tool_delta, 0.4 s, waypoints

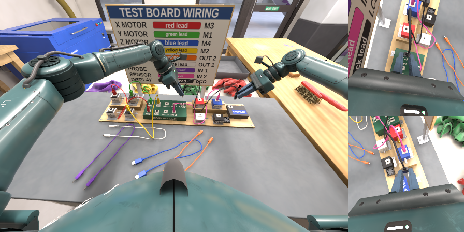R 312 347 463, -60 79 10, 18 2 98, 15. L 33 341 476, 51 86 -1, -2 0 -100, 15. Base. Head 0 47. Camera 466, 0 73 68, 100 0 0

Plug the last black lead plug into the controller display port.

R479509534508511488485 L480491535497510504485 B500500500 E501500
